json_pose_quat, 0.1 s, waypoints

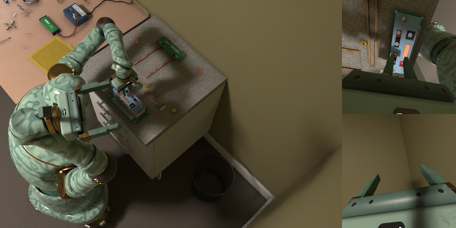R 349 -235 745, 99 3 10, 3 -100 -2, 110. L 410 182 96, 1 0 -100, -88 -47 -1, 24. Base. Camera 378 -656 1508, 13 43 -89, 98 -22 4
{"right": {"position": [0.349, -0.235, 0.745], "rotation": [0.018, -0.669, -0.003, -0.743], "gripper": 0.110}, "left": {"position": [0.410, 0.182, 0.096], "rotation": [0.002, -0.857, 0.515, -0.004], "gripper": 0.024}, "base": [0.000, 0.000, 0.000]}

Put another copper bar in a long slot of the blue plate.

{"right": {"position": [0.349, -0.234, 0.745], "rotation": [0.019, -0.671, -0.002, -0.741]}, "left": {"position": [0.448, 0.313, 0.090], "rotation": [0.002, -0.805, 0.593, -0.002]}, "base": [0.000, 0.001, 0.000]}
